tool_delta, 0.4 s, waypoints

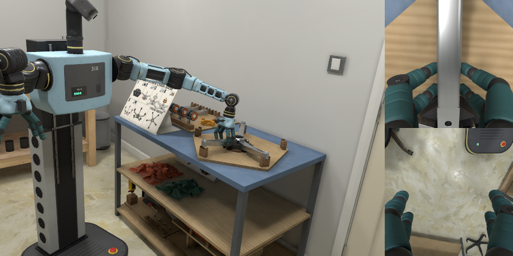R -471 353 870, 0 100 0, 57 0 82, 112, tips 19 -66 131, 19 66 131, -19 66 131, -19 -66 131. L 198 574 1563, -12 99 -11, -64 1 76, 24, tips 19 20 130, 19 -20 131, -19 -21 131, -19 21 131. Base. Camera 1398, 2 31 95, 100 -7 0

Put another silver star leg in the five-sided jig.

R500500500500500500500r500500500 L497500514500499500485t500483494i500530484m500533483r500468484 B500500500
